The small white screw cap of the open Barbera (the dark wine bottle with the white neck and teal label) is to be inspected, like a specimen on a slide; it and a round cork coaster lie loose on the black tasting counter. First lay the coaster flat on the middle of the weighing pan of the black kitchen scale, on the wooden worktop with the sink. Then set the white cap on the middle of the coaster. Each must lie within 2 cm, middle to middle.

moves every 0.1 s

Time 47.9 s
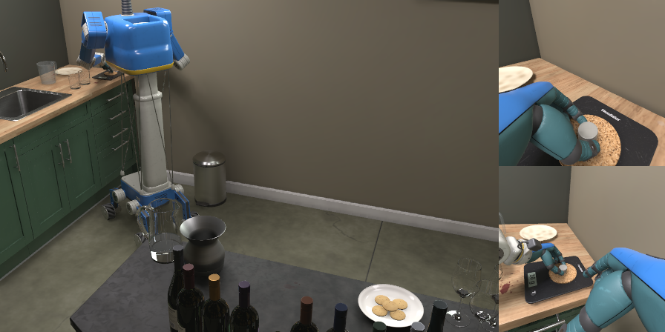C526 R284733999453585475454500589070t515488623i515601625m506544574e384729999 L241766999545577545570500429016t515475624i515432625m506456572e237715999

hold
hold
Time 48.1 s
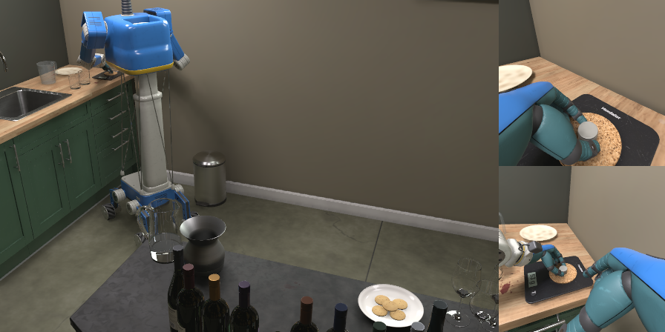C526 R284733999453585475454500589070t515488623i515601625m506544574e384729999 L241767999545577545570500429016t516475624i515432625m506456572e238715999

hold
hold
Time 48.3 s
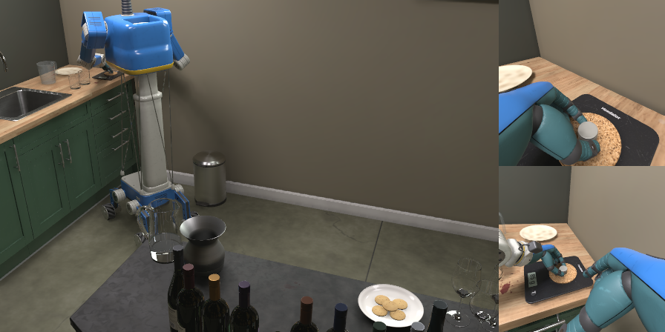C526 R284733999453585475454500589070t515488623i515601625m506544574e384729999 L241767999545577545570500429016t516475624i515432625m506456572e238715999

hold
L500498498
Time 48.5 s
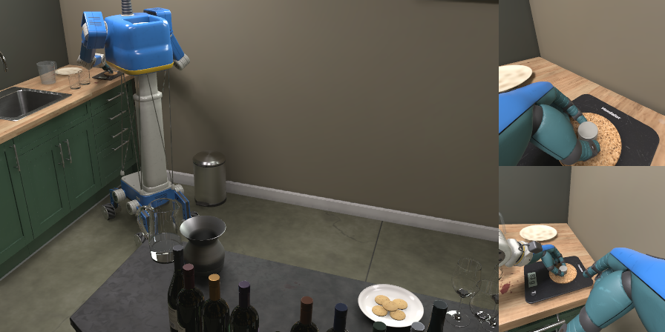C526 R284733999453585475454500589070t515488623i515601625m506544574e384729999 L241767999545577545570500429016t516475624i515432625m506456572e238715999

hold
hold
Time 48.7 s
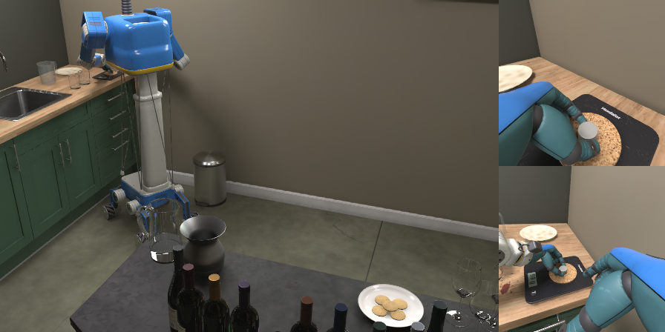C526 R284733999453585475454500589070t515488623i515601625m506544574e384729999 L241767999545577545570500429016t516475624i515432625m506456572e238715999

hold
Lt500499500i500501500
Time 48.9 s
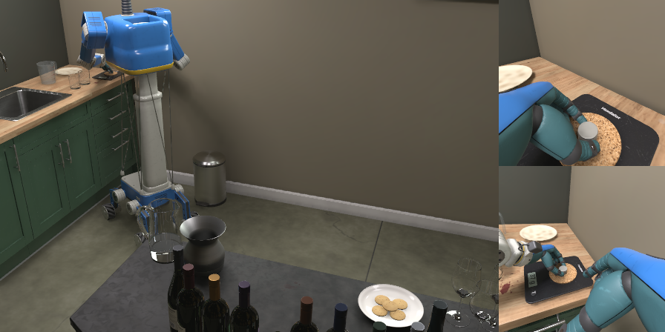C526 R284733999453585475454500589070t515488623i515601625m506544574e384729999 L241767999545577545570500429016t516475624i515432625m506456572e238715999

Lt499500500i500501500
Lt500502500i500498500
